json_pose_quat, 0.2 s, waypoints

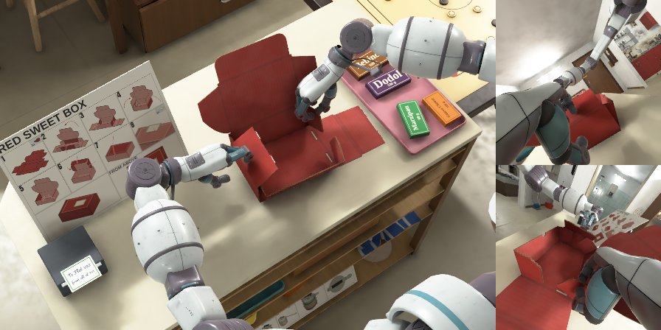R 771 -86 51, -10 11 -99, 12 99 10, 0, tips 25 48 132, 29 66 135, 8 55 80. L 732 175 74, -7 -65 -76, 9 75 -66, 34, tips 24 -20 139, 23 -96 141, 8 -54 93. Base. Camera -32 662 1627, 42 -29 -86, -55 -84 1
{"right": {"position": [0.771, -0.086, 0.051], "rotation": [0.052, -0.058, -0.996, -0.053], "gripper": 0.000, "thumb": [0.025, 0.048, 0.132], "index": [0.029, 0.066, 0.135], "middle": [0.008, 0.055, 0.080]}, "left": {"position": [0.732, 0.175, 0.074], "rotation": [0.019, -0.056, -0.935, 0.349], "gripper": 0.034, "thumb": [0.024, -0.020, 0.139], "index": [0.023, -0.096, 0.141], "middle": [0.008, -0.054, 0.093]}, "base": [0.000, 0.000, 0.000]}

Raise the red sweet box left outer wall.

{"right": {"position": [0.755, -0.082, 0.041], "rotation": [-0.107, -0.048, -0.992, -0.045], "thumb": [0.026, 0.063, 0.124], "index": [0.031, 0.050, 0.125]}, "left": {"position": [0.733, 0.174, 0.073], "rotation": [0.019, -0.056, -0.938, 0.341]}}
